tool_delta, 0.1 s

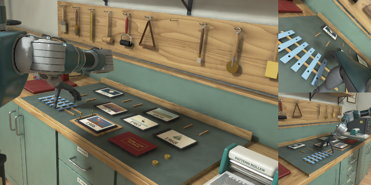R -352 556 1457, 2 100 2, 64 -3 77, 96, tips 16 -11 123, 24 127 113, 4 127 121, -15 127 113, -28 76 109. Base. Camera 612, 2 31 95, 100 -6 0

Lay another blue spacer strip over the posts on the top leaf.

R502503515501500501500t501500500i500500500r500500500l500500500 B500500500
